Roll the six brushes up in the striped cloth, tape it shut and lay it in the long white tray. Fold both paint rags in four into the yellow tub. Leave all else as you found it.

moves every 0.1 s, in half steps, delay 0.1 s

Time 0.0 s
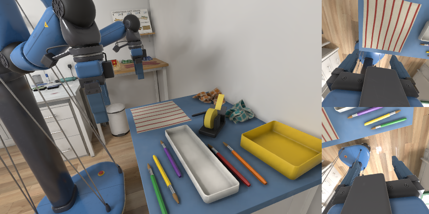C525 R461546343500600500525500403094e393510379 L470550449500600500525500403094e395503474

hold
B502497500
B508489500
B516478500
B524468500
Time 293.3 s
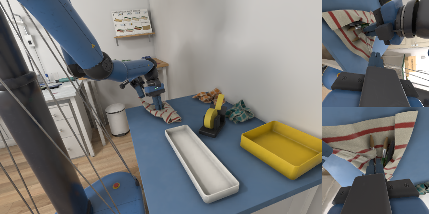C525 R490597446512597481586500551008e446522388 L468582459533547418469424443002e395533451

hold
hold
hold
R500502498
hold
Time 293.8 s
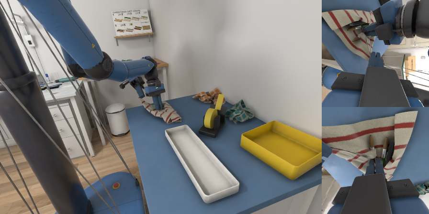C525 R490597446512597481586500551008e446522389 L468582459533547418469424443002e395533451

R500504498
hold
hold
hold
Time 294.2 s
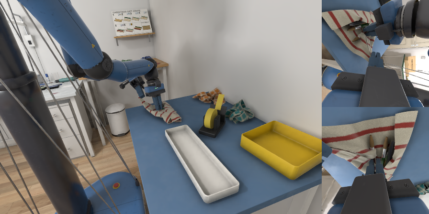C525 R490597446512597481586500551008e446522388 L468582459533547418469424443002e395533451

R501504496
R503504493
R504504491
R504502489
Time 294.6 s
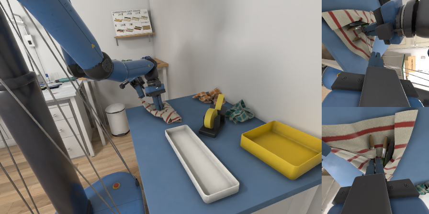C525 R490597445512597481586500551008e446523388 L468582459533547418469424443002e395533451

R504502489
R506504489
R507504486
R505502487
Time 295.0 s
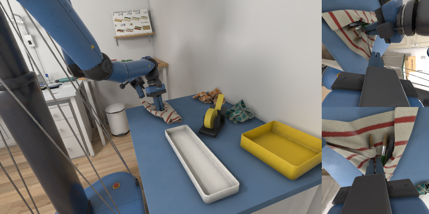C525 R491597444511597481586500552008e446523387 L468582459533547418469424443002e395533451

R505502487
R507502486
R506502489
R504502491
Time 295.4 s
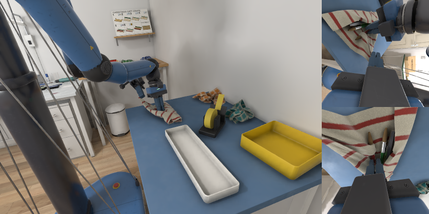C525 R492597441511597481586500551008e446524385 L468582459533547418469424444002e395533451

R504502491500500500497
R503504493
hold
R502502498498500500509
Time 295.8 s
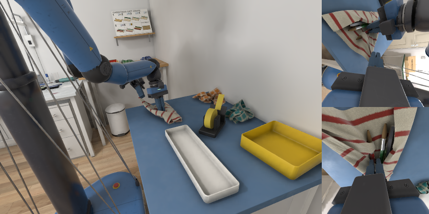C525 R493597440511598481586500551008e446524384 L468582459533547418469424443002e395533451

R502502498498500500490
R502504498500500498509
hold
hold
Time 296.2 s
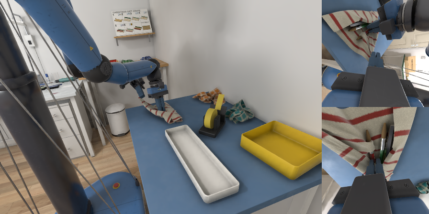C525 R494597440511597481586500552007e446524384 L468582459533547418469424443002e395533451

hold
R500502498500500500497
hold
R500504500
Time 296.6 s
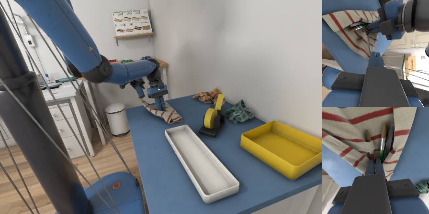C525 R493597440512597481586500552008e446524384 L468582459533547418469424443002e395533451

R500504500500500500509
hold
hold
hold
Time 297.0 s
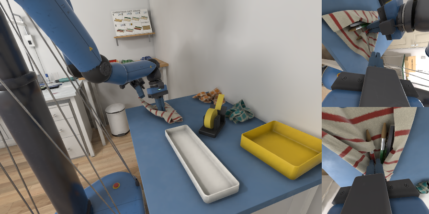C525 R494597440512597481586500552007e446524384 L468582459533547418468424443002e395533451

hold
hold
hold
R496496499498502500497
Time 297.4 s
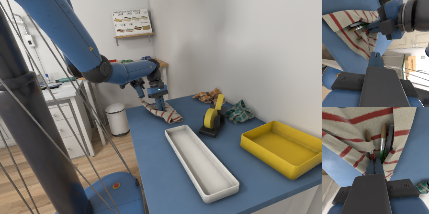C525 R494597440512597481586500552007e446524384 L468582459533547418469424443002e395533451

R493490497498506498500
R494488499498508498500
R494488501498506498500
R495492503498506498494
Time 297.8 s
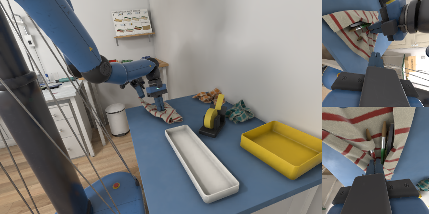C525 R492595439511597479588500548000e446525384 L468582459533547418469424443002e395533451

R495496503498504498500
R495498505495502497500
R494500509493500497500
R493500514493500497500
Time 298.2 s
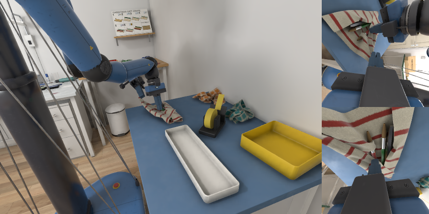C525 R491595440513596476589500546000e446524385 L468582459533547418469424443002e395533451

R493500516493500497500
R496500509
hold
hold
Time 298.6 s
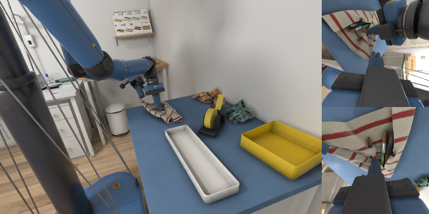C525 R490595443514595472589500546000e446522390 L468582459533547418469424444002e395533451

hold
R500502500
R500504500
R500504500
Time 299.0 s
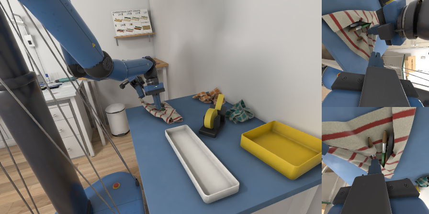C525 R490595443514595472589500546000e446522390 L468582459533547418469424443002e395533451

R500506500
R500506500
R500506500
R500506500
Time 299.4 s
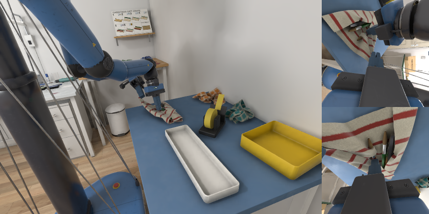C525 R490596443514595472589500546000e446522390 L468582459533547418469424443002e395533451

R498506500
R498506500
R500500500
hold
hold
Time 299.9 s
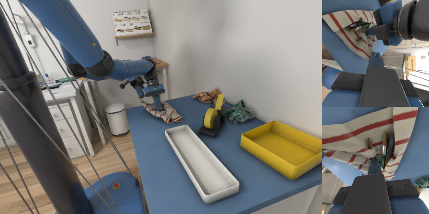C525 R490597443514595472589500546000e447521390 L468582459533547418468424443002e395533451

hold
hold
R500500498
hold
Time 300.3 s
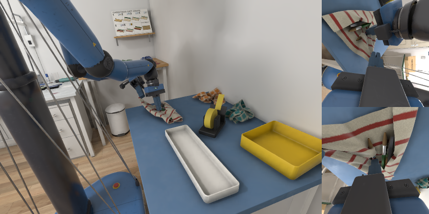C525 R490597443514595472589500546000e447521390 L468582459533547418469424443002e395533451

R500502498
R500504498
R500506498
hold
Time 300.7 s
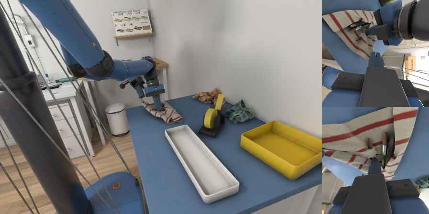C525 R490597443514595472589500546000e446521390 L468582459533547418469424443002e395533451

R501506496
R503506493
R504506489
R503506487
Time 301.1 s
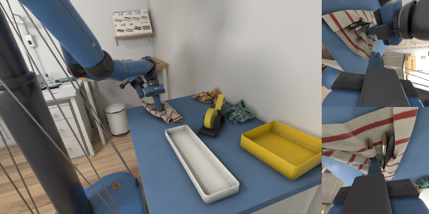C525 R490597443514595473589500546000e446522390 L467582459533547418469424443002e395533451

R503504487
R505504487
R507502486
R507502486
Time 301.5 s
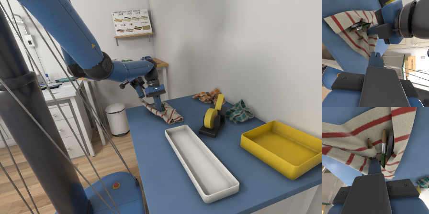C525 R491597441514595473589500546000e446522388 L468582459533547418468424443002e395533451

R505502487
R504502489
R506502489
R505502487
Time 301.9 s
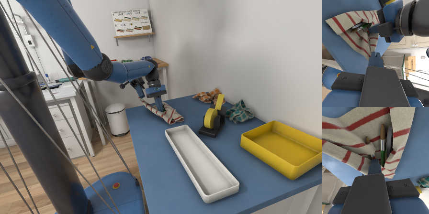C525 R492597439514595473589500546000e446523387 L468582459533547418469424443002e395533451

R505502487
R506502489
R506502489
R505502487
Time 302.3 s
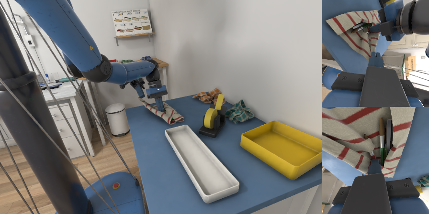C525 R493597436514595472589500546000e446524385 L468582459533547418469424443002e395533451

R505502487
R506502489
R506502489
R506502489
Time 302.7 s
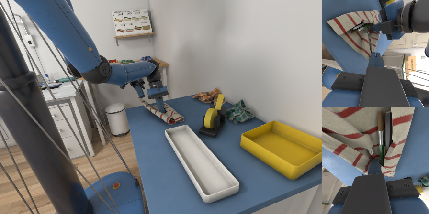C525 R494597434514595473589500546000e446525383 L468582459533547418468424443002e395533451

R506502489
R506502489
hold
hold
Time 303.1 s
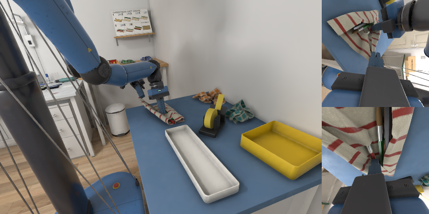C525 R496597432514595473589500546000e446525382 L468582459533547418469424443002e395533451

hold
hold
hold
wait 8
R500496498502500500500
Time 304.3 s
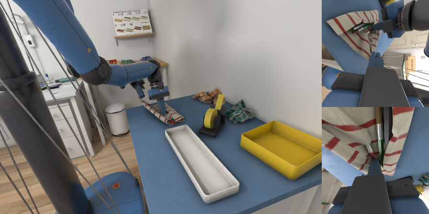C525 R496597432514595472589500546000e446525382 L468582459533547418469424443002e395533451

R500488498
R500486500504502501500
R501490504507502503510
R497494507509500504507
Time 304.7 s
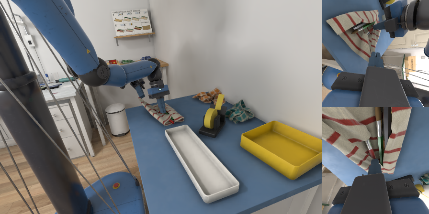C525 R496595431513596475589500545000e445526380 L468582459533547418469424443002e395533451

R496498509511498506510
R493500514511498506500
R489500518511500506514
R486498523514500507500
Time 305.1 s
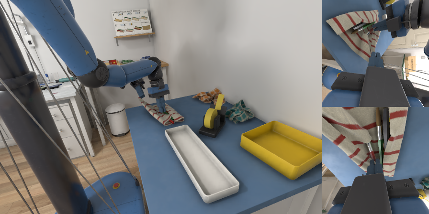C525 R494595434509598483589500546004e445527378 L468582459533547418469424443002e395533451

R487498527514500507509
R486500529513500505500
R484500530511498506500
R488500519507498505500
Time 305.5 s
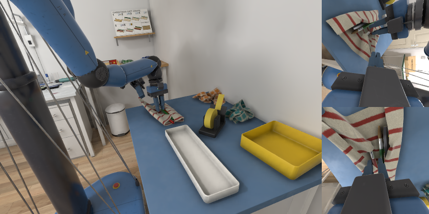C525 R491594440504600493589500546018e445527378 L468582459533547418469424443002e395533451

hold
hold
hold
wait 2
R497504496504498501500
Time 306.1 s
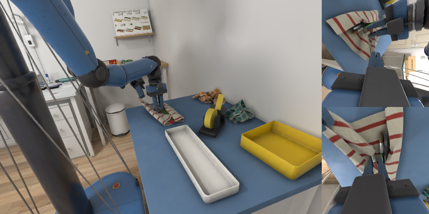C525 R490594442503600495589500546018e445527379 L468582459533547418469424443002e395533451

R497508495507494503500
R497508495505492503500
R497510496505494503500
R498512498
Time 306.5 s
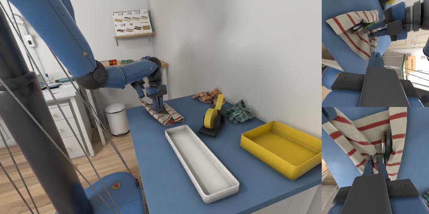C525 R490596441501600499587500550018e444527377 L468582459533547418469424443002e395533451

R500512500
R500512500
R500512500
hold
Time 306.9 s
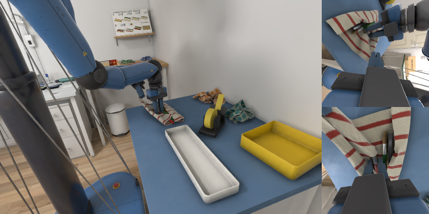C525 R490599441500600500586500551018e444528376 L468582459533547418469424443002e395533451

hold
hold
R500500500500500500482
hold
hold
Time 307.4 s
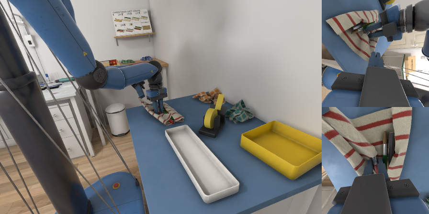C525 R490599441500600500586500551018e444527376 L468582459533547418469424443002e395533451

hold
hold
hold
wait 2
R501498496
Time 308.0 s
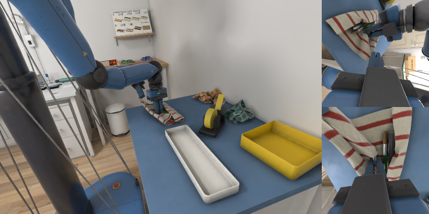C525 R490599441500600500586500551012e444527376 L468582459533547418469424443002e395533451

R503498493
R504498491
R504498491
R504498491
